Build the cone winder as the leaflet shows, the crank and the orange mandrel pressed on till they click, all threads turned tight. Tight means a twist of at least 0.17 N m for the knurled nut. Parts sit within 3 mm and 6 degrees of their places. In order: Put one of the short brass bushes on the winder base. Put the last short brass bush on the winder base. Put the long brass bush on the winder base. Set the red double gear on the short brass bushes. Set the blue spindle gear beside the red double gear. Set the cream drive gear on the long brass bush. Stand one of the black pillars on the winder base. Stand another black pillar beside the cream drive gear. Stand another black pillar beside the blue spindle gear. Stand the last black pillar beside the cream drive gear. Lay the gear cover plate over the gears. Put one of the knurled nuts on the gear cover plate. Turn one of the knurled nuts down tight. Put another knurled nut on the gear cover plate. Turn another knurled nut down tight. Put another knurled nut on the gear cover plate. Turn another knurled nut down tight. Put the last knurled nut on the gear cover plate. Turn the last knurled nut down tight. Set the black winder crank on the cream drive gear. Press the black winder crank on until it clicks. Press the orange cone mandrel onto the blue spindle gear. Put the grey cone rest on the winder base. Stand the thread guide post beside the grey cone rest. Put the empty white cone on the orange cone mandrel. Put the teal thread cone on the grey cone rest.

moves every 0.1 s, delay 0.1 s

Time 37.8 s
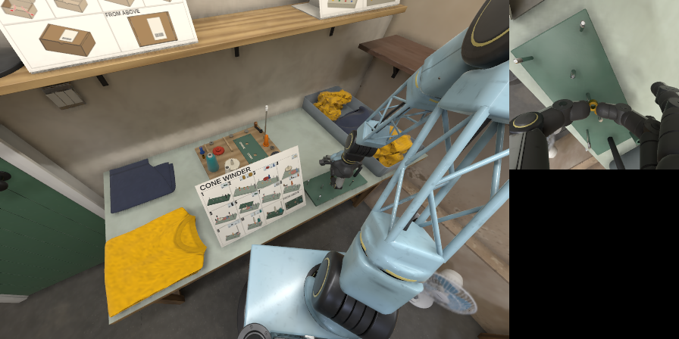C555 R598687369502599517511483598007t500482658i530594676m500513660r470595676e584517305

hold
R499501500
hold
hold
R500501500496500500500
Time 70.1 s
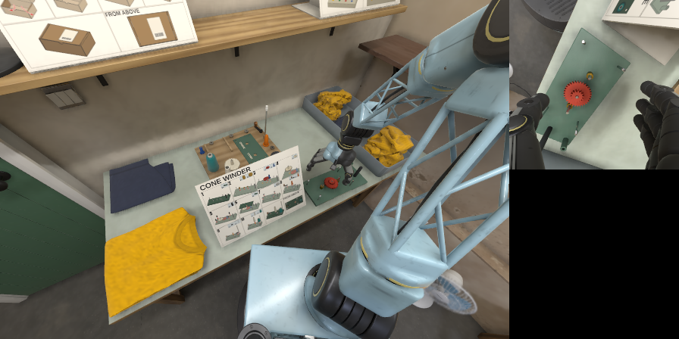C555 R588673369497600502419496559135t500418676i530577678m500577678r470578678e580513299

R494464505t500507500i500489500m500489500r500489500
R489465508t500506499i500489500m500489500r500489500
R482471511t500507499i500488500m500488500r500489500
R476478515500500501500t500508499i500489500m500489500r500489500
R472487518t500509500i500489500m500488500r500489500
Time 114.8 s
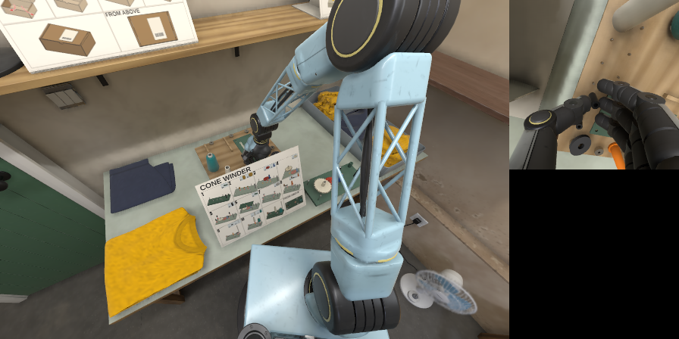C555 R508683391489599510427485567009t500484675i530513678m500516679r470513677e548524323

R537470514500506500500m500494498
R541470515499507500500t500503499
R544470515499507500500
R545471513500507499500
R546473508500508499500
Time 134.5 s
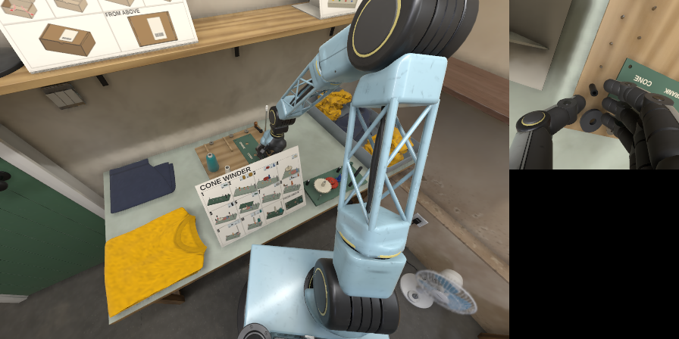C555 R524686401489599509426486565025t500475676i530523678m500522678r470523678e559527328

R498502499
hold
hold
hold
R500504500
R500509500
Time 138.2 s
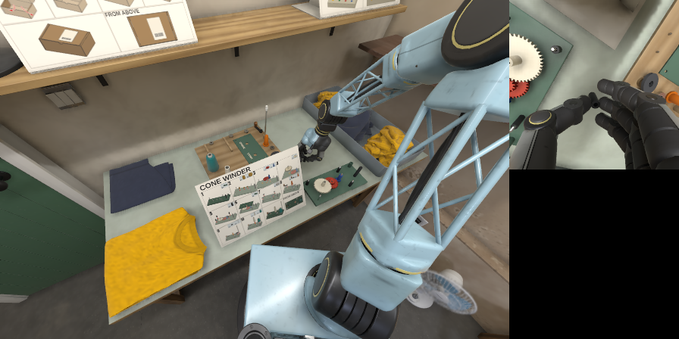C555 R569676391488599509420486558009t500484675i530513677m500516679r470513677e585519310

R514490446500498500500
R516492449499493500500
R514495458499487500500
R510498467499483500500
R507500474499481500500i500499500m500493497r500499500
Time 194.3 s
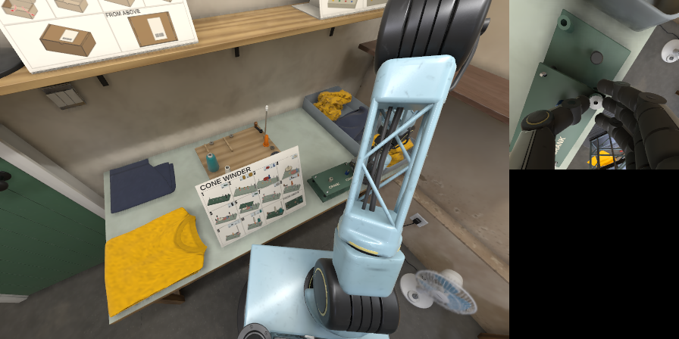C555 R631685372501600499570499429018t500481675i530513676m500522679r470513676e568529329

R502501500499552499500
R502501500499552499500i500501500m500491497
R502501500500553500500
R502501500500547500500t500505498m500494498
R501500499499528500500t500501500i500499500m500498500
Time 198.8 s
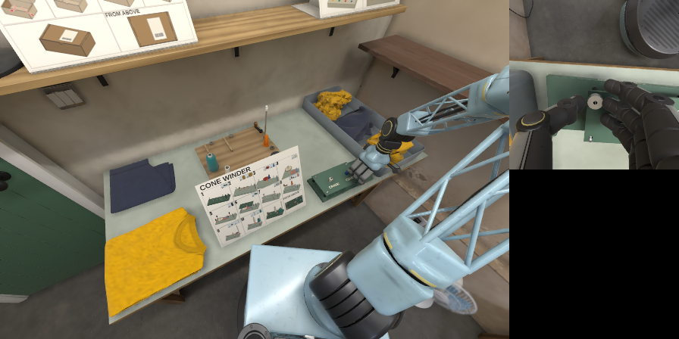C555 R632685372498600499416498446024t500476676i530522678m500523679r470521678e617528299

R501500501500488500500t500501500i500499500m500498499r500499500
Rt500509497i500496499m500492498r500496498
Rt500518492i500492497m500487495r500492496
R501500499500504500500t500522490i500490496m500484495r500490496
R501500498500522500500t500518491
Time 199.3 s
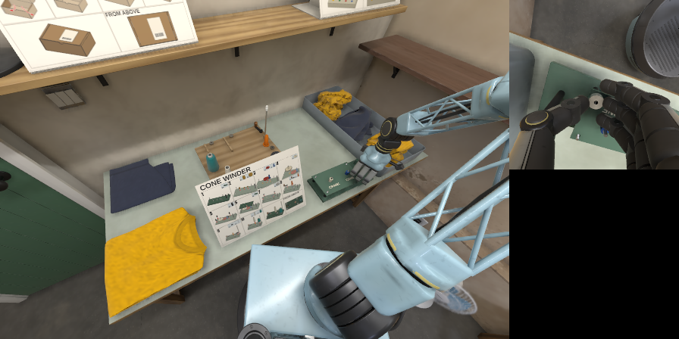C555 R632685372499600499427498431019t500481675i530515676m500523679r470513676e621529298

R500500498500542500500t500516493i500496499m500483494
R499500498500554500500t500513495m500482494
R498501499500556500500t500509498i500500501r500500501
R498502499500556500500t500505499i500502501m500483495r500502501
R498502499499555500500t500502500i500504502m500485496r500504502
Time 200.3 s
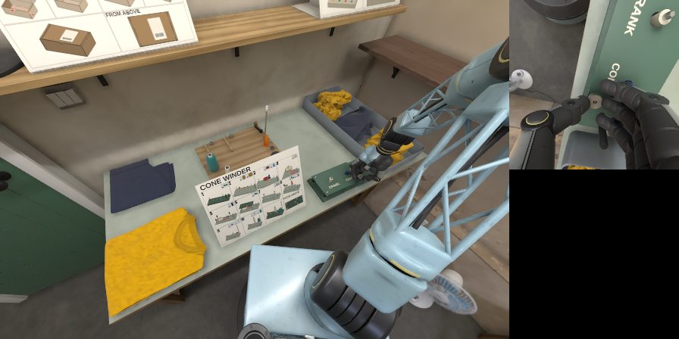C555 R632685371499600502447498585017t500481675i530517677m500521679r470515677e602524307

R499503499500554500500t500501500
R499502500499553500500
R499502499499553500500t500502499
R499502500500553500500t500503499m500493498r500499500
R499502500500553500500t500504499i500499500m500492498
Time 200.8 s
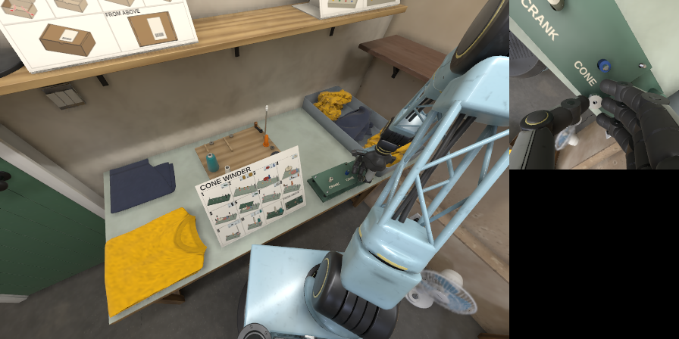C555 R631685371501600502538498592017t500481675i530517677m500522679r470515677e591523314

R499502500500553500500t500505499r500498500
R499502501500553500500i500498499m500491497
R499502501499553500500t500506498m500490497r500498499
R499502501499553500500t500507498i500498499m500489497r500498499
R499502501499553499500
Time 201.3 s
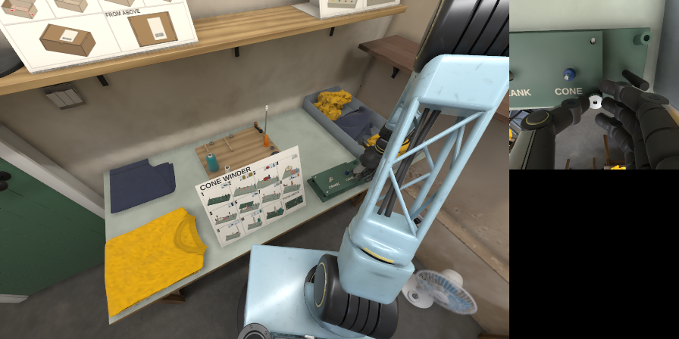C555 R631685372501600501597499524017t500481675i530515676m500521679r470513677e580525321

R500502501500553499500t500507498i500498500
R500503501500553500500r500499500
R500502500500553500500m500488496
R500502501499553500500
R501503501499553500500t500506498m500489496
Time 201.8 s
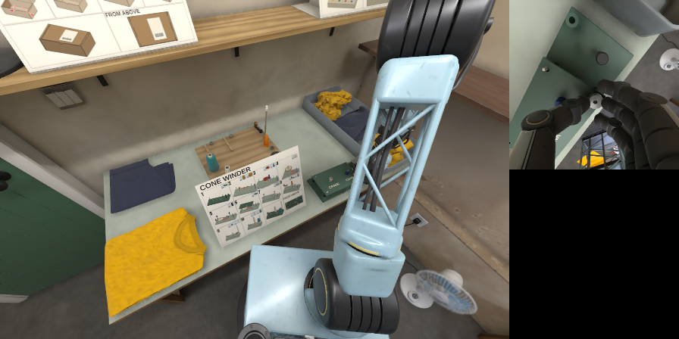C555 R631685372501600500577499436016t500482675i530513676m500521679r470512676e568528328

R501503500500553500500t500505498i500501500m500490497r500501500
R501502500500553499500t500504499
R501502500499553499500
R501502500499553500500m500491497
R501501500500538500500t500502499m500496499
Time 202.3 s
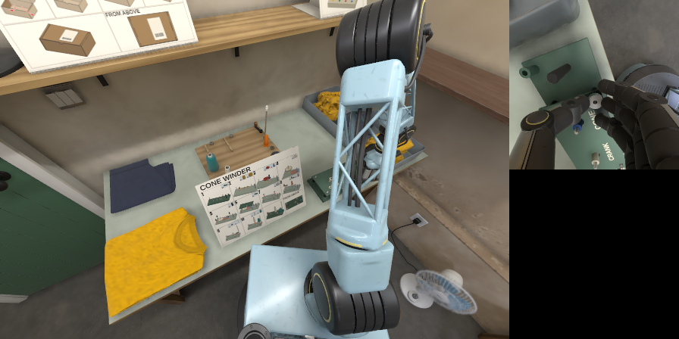C555 R632685372500600499494499400017t500481675i530514676m500521679r470512676e557534337

R500500500500518500500t500500499m500501500
R500500500t500499500
Ri500501500m500501500r500501500
Rt500499500i500502500m500501500r500502500
Rt500498500i500503500m500502500r500503500
Rt500494500i500506500m500505499r500507500
Rt500492500i500507501m500503499r500509501
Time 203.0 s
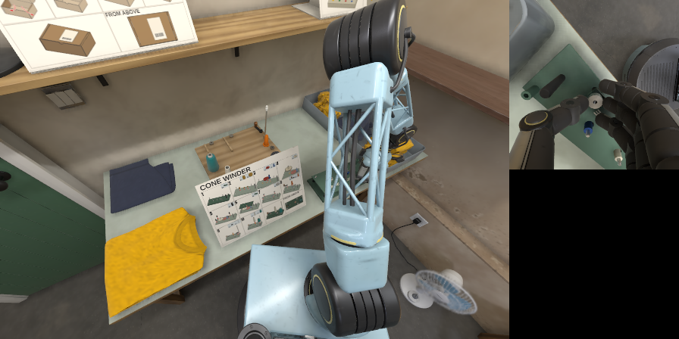C555 R632684372499600499469499405021t500479675i530516676m500524679r470514676e553537339

Rt500495501m500501500r500508502
R500500500500497500500i500504502m500498500
R500499500500480500500i500503501m500498500r500503501
R499499499500461500500
R499498499500451500500
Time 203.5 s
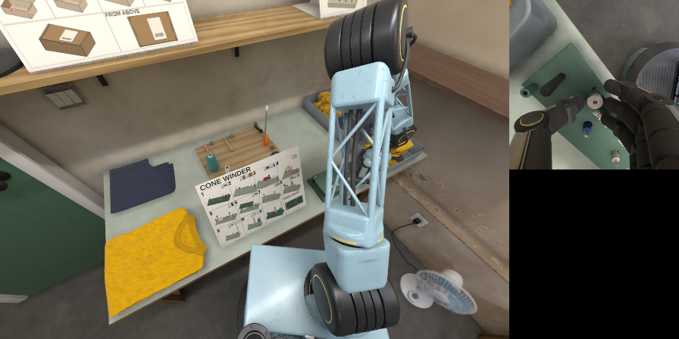C555 R632685372499600499480498402029t500473676i530523678m500525678r470523678e555536338

R499498499500449500500
R499498500500448500500
R500499500501448500500
R500499500501449500500
R500499499500449500500
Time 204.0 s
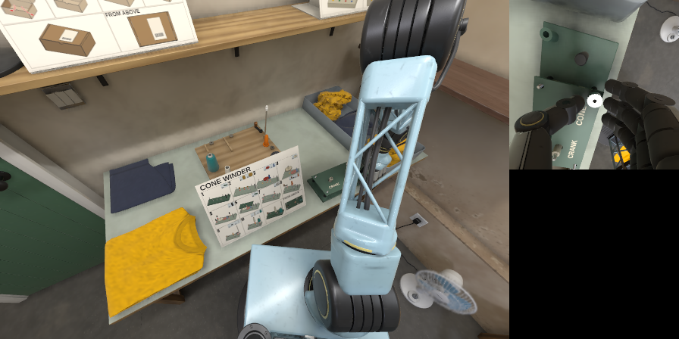C555 R631684372501600499565498424029t500473676i530524678m500525678r470524678e565529330

R499499499500449500500
R499500499500449501500
R500500499500449501500
R501500499500449500500
R500500499500449500500
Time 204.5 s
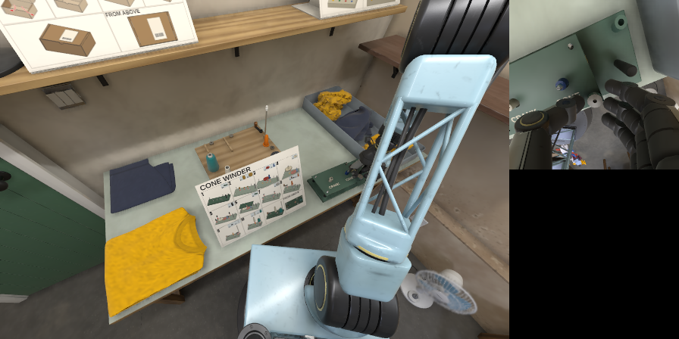C555 R631684372502600500600498507029t500473676i530524678m500525678r470524678e576525322

R500500500500449501500
R501500500500449501500
R501500500501449500500
R500500499501449500500
R500501499500449500500
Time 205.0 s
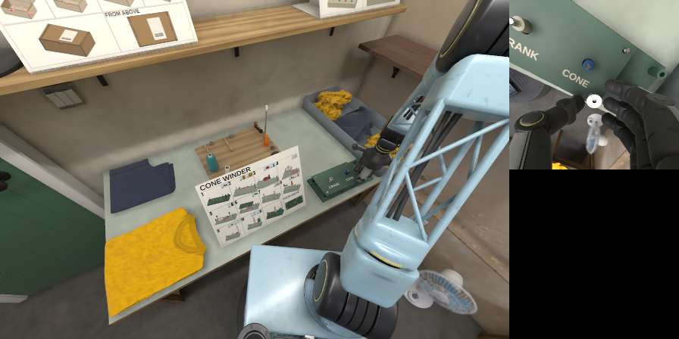C555 R631684371501600501554498584029t500473676i530524678m500525678r470524678e587523315

R501502500500448501500
R501502500500447501500
R502501500500447500500e520502490
R501501500500447500500
R500501501500446501500t500502500i500498500m500498500r500498500
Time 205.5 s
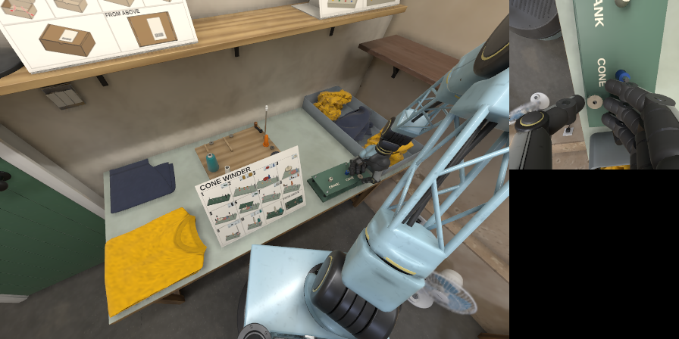C555 R632685371500600502463498593029t500473676i530524678m500525678r470524678e598523309

R500503500500446501500t500505500i500496500m500495500r500495500
R501502500501451500500t500505500m500495500
R501501500501470500500t500505500i500495500m500499500r500495500
Rt500501500i500501500m500498499r500499500
R500500500500499500500t500508497i500497499m500494498r500497499
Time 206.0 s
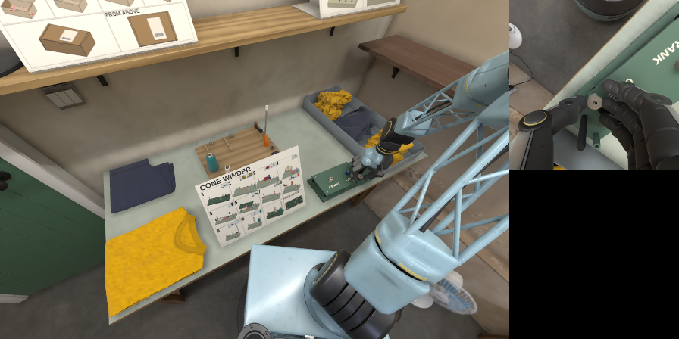C555 R632685372498600501406498534022t500478676i530520678m500523679r470520678e608525304

Rt500516493i500493497m500489496r500492497
R500500499500505500500t500522490i500489496m500486495r500489496
R499500499500524500500t500519491r500492497
R498499500500542500500t500518493i500494499m500483495r500495498
R497499500500551500500t500515494i500498500
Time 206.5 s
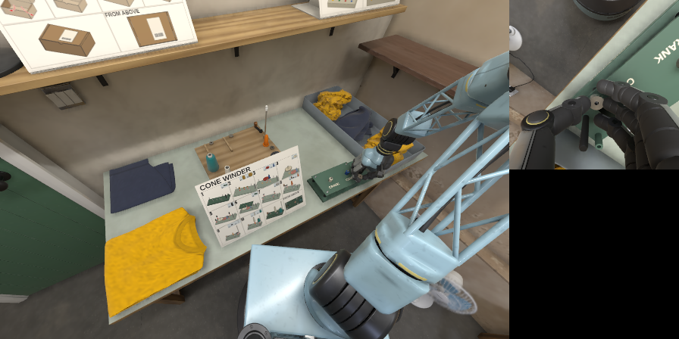C555 R632686371498600501411498545017t500483674i530511674m500524678r470510675e607525305

R497500500499553500500t500513495i500500501m500483495r500500501
R497501500499553500500t500511496i500502501m500484495r500501501
R497501501500553500500t500508497i500503501m500487496r500503501
R498500501500553500500t500507498i500504501m500489497r500503501
R498501501500553500500t500505498i500504501r500504501
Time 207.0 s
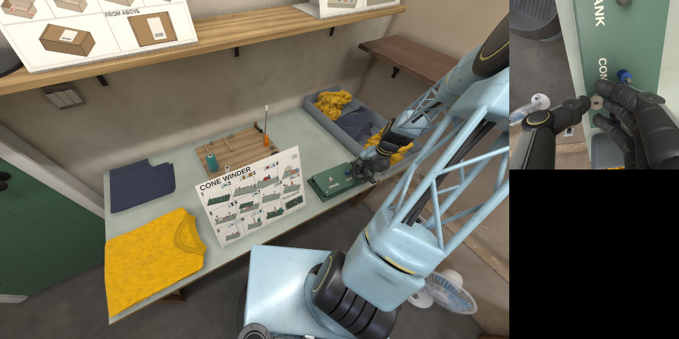C555 R632685371500600502483498598017t500483674i530510675m500523679r470509675e596523311

R498501502500553500500m500488496
R498501502500553500500r500502501
R499501501499553500500
R499501501499553500500t500509497i500499500r500499500
R499501502500553499500m500488496
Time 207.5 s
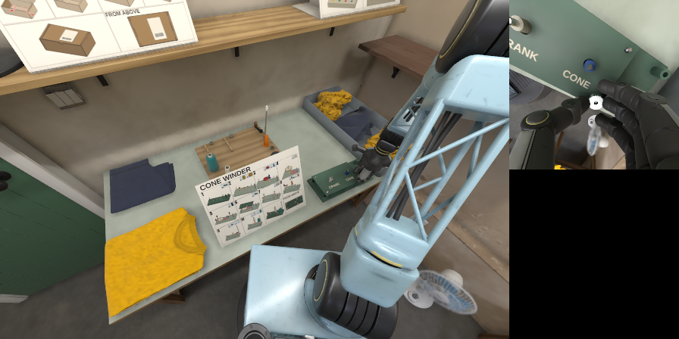C555 R631685371501600501569499572018t500482675i530514676m500523679r470513676e585524317

R500501501500553499500t500510497m500487496r500498499
R500501501500553499500t500509497
R501501501499553500500
R501501501500553500500t500508497m500488496
R501501501500553499500t500507497r500501500e474510519
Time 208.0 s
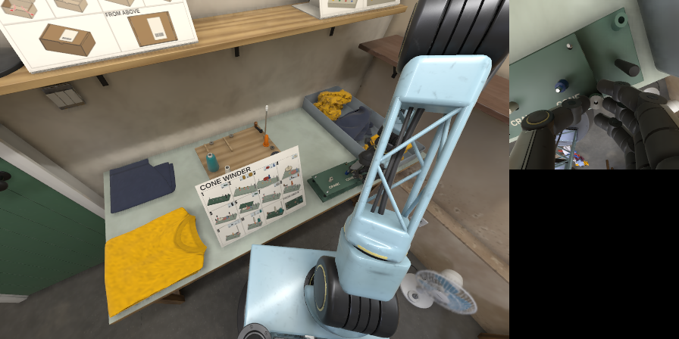C555 R631685372501600500599499486018t500482675i530513676m500523679r470512676e574526325

R501501501499550499500t500512495i500498499m500485495r500498499
R501501502499541500500t500522490i500493497m500480493r500493498
R501501502500532500500t500526487i500490496m500477491r500491496
R501502502500527499500m500476491r500492497
R501502502500526499500t500524488m500474490
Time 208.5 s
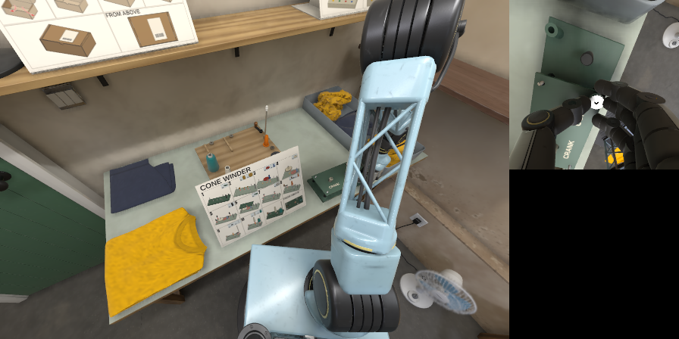C555 R631685373500600499560499420017t500484674i530507673m500524679r470506674e564531333

R502502501499527500500t500522490i500498500m500472490
R502503501499527500500t500518492m500470489
R501505501499527500500t500516492i500499500m500475492r500499500
R503505501500527499500
R504505501500527500500t500516491i500498499m500474491r500498500
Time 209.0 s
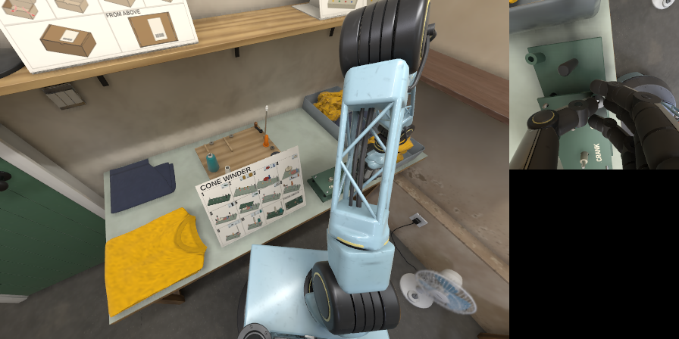C555 R631685373500600499518499402007t500494670i530503672m500525679r470502672e558535337

R504505500499526500500
R505505499499527500500
R504505499499524499500t500510495i500499500m500482495
R504503498500515499500t500503499i500501500m500496499r500501500
R503502498t500499500m500501500
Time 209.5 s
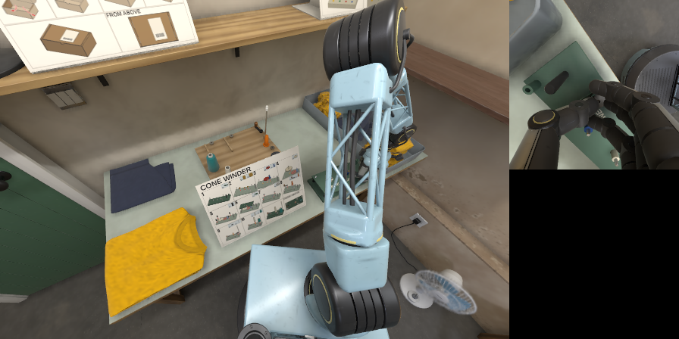C555 R632685374499600499474498404008t500495670i530501672m500526680r470500672e554538341

Ri500502500r500502500
R502502499t500499500i500502500r500502500
Rt500498500i500502500m500500499r500502500
R501502499t500495501i500504501m500503500r500504501
Rt500485504i500514504m500505499r500514504
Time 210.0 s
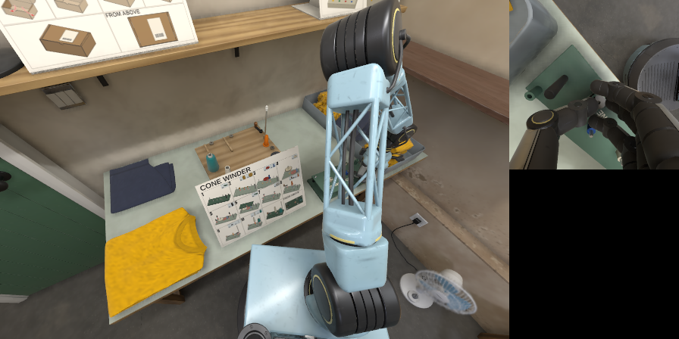C555 R632685373499600499469499405011t500494669i530503672m500528680r470502672e553539341

Rt500477506i500518505m500505499r500518505
Rt500473507i500516505m500501499r500517505
Rt500485504i500511503m500498499r500512503
Rt500496501m500496499
Rt500502500m500496499
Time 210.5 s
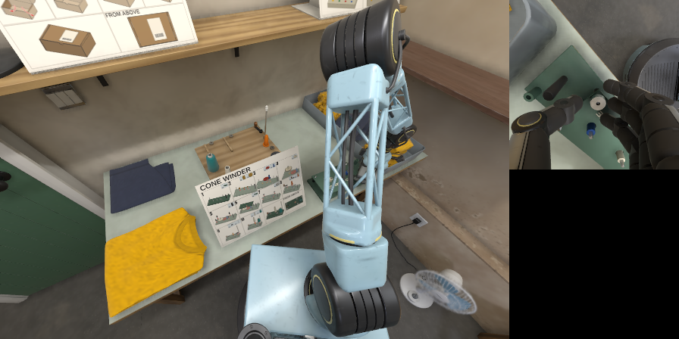C555 R632685373499600499469499405038t500470676i530523678m500531679r470523678e553539341

R500500500500492500500i500502500m500496500r500502500
R499500499500475500500m500497500
R499499498500460500500m500497500
R498499498500453500500m500498500
R498500498500451500500
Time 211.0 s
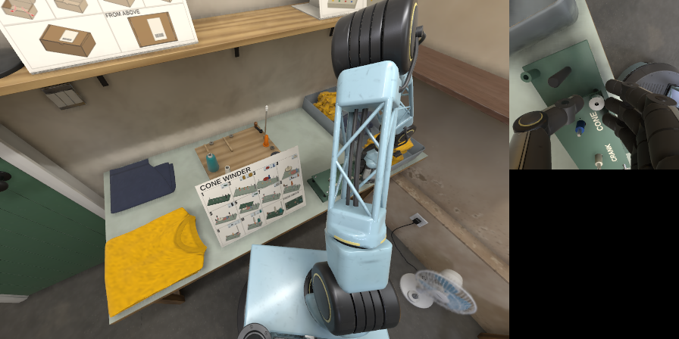C555 R632685373500600498508498400031t500472676i530525678m500526678r470525678e556536338

R498500499501451500500
R499500499501451500500t500502500i500498500m500497500r500498500
R499501499500452500500t500504500i500496500m500495500r500496500
R498501499500459500500t500504500m500495500r500496500
R499501500500477500500t500504500i500496500m500495500r500496500
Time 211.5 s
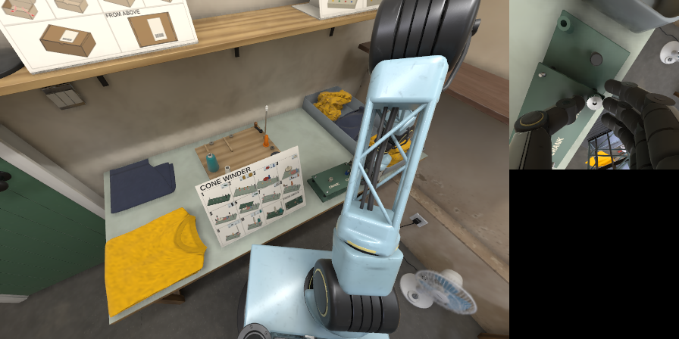C555 R631686372502600499582498443026t500474676i530523678m500523678r470523678e567529330

R499500500t500504500i500496500m500500499r500496500
Rt500504500i500496500m500500499r500496500
Rt500501500i500499500m500497499r500499500
R500500500500506500500t500512495i500495498m500489497r500495498
R500500500500520500500t500522490i500490496m500484495r500490496
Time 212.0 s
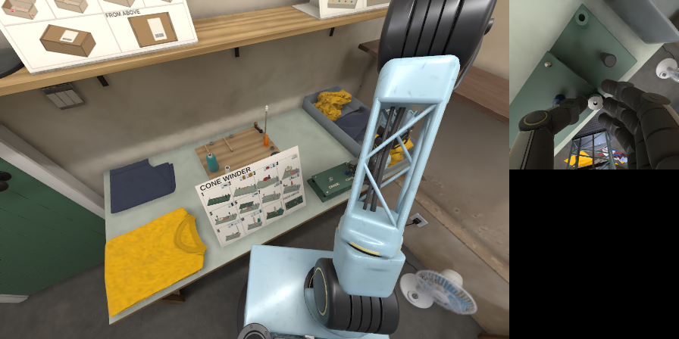C555 R631686372502600500588498453022t500478676i530519678m500523678r470519678e569528329

R500500500500531500500t500528486i500487495m500481494r500487495
R500501501500532500500t500525487m500481493
R500502500500529501500t500523489i500493498m500476492r500493498
R500504500500527500500m500478492r500496499e487510512
R501504501499526500500m500477492r500497499
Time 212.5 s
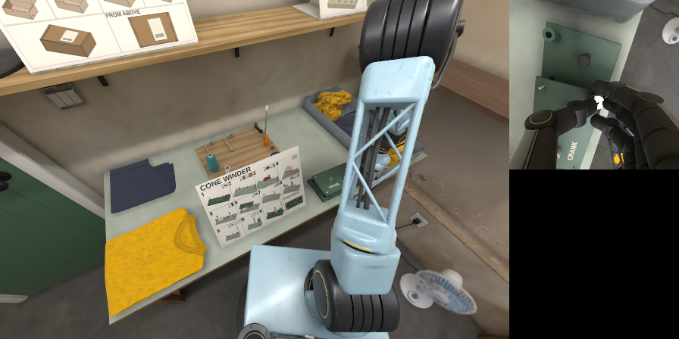C555 R631685373500600500555499417008t500493669i530505673m500523679r470505673e564531332

R502504502499526500500t500515493i500498500
R503505502499526500500t500516493i500498500r500498500
R503505502500527499500m500475492
R503506501500527499500t500516492r500498500
R503506500500527500500t500516492i500498500m500472492r500498500
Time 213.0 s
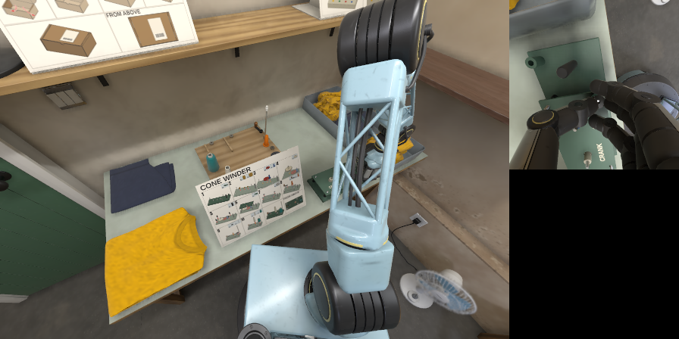C555 R631685374500600499513499401009t500494670i530502672m500526680r470502672e558535337

R504507500499527500500
R505507499499527500500
R505507499499523499500t500516491i500498499m500471490r500498499
R504506498500513499500
hold
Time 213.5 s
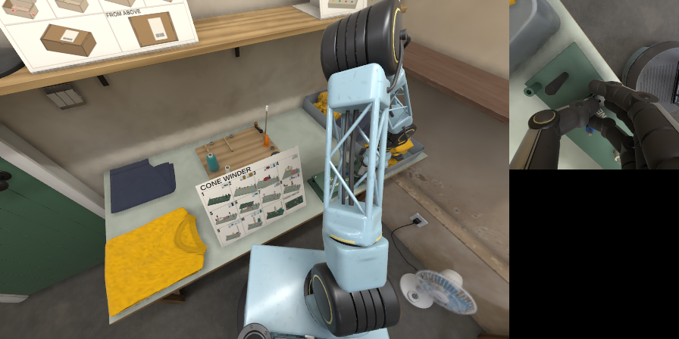C555 R632685374499600499471499404008t500496670i530500672m500526681r470500672e553539341

hold
R503504498t500514493i500501501m500472491r500501501
R503500498t500501499i500510504m500481494r500510504
R503493499t500484505i500522506m500495497r500523506
R499486501t500475505i500523505m500503497r500524505
R484485507500498500500t500475505i500520503r500520503
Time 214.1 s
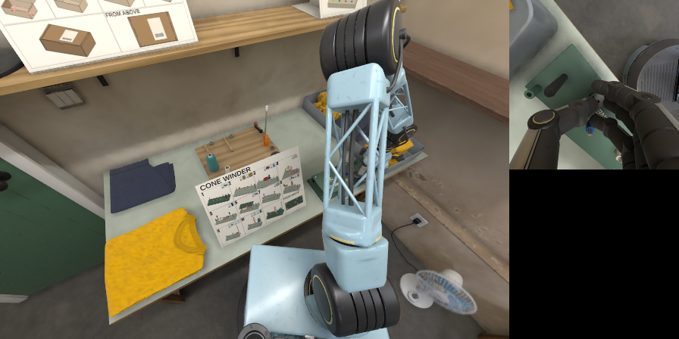C555 R632684373499600499470499405007t500493671i530508675m500523679r470508675e552538340

R467490511500494500500t500485502m500507500
R455497515500491500500
R449500517500490500500
R447502518500489500500
R446503519500489500500
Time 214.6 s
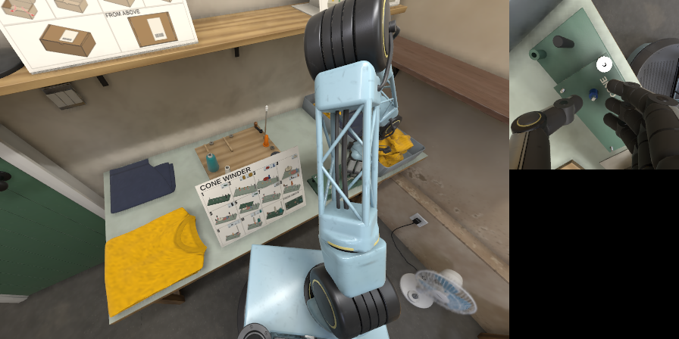C555 R615679379500600499480499402035t500470675i530528678m500528678r470528678e542534334

R445504519500489500500
R446504518500489500500
R446503518500489500500e473502492
R446503518501489501500e473503492
R446503519501489501500e475503493
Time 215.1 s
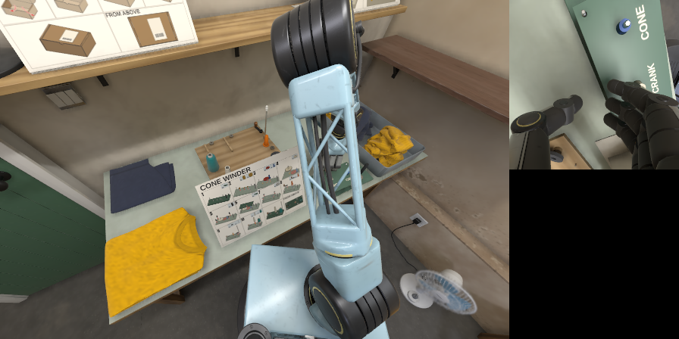C555 R587681389500600499500499400035t500470675i530528678m500528678r470528678e527533330

R446503518500489500500e477504493
R446504518500489500500e478505494
R446504518500489501500e479506495
R447503519501489501500
R446503519501489501500
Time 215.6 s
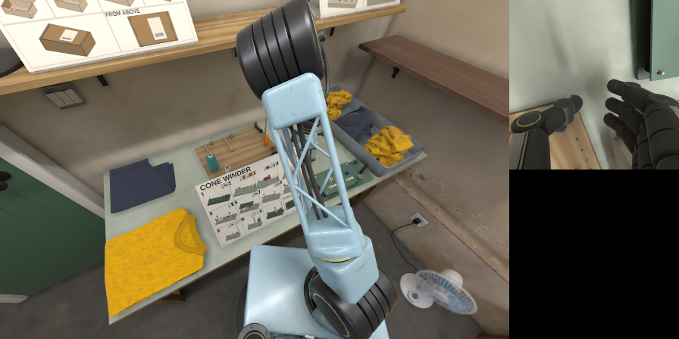C555 R559682399500600499520499402035t500470675i530528678m500528678r470528678e514536326

R446504518501489500500
R446504518500488500500
R446504518500488501500
R446503519501489501500
R446503518501489501500
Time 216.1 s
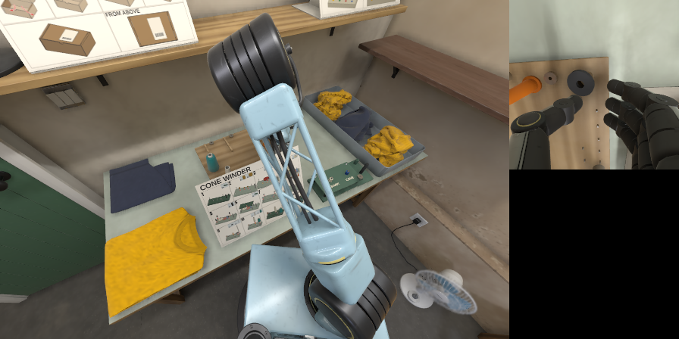C555 R531684409500600500540500408035t500470675i530528678m500528678r470528678e503541325

R446503518501489501500
R447504518500489501500
R447504519501489501500
R446504518501489501500
R446503518501489500500
